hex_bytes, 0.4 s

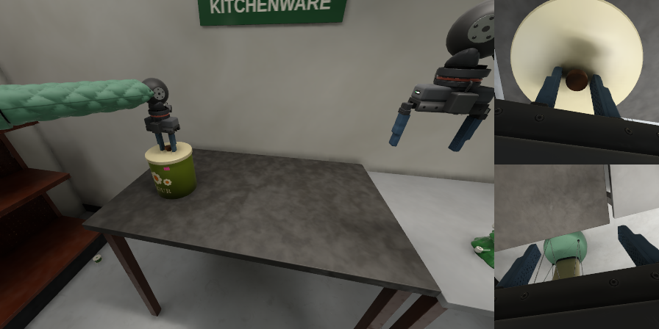R 403 178 390, 0 100 0, 97 0 -23, 110. L -311 324 664, 0 100 0, 97 0 -23, 41. Base. Camera 520, 0 52 86, 100 0 0

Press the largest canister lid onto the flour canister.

8008008008008008000008037FA7C68008008008C3800800800
